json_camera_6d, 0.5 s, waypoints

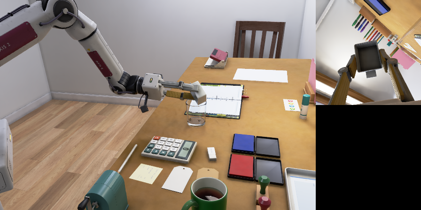R 127 -44 971, 96 14 -23, 14 44 89, 52. Camera 519, -6 -91 -41
{"arm": {"position": [0.127, -0.044, 0.971], "rotation": [-0.227, 0.885, -0.405, 0.145, 0.442, 0.885], "gripper": 0.052}}

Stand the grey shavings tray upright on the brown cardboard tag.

{"arm": {"position": [0.125, -0.007, 0.887], "rotation": [-0.216, 0.257, -0.942, -0.348, 0.881, 0.320], "gripper": 0.048}}
